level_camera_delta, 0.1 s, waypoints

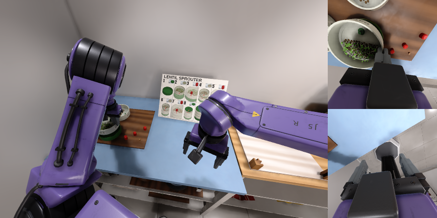R 125 392 198, 0 100 0, 88 0 -47, 94. L -273 524 465, 0 100 1, 99 0 -14, 4. Base. Camera 631, 0 67 75, 100 0 0

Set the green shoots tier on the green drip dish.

R501500499 L500499500500500500496 B500500499
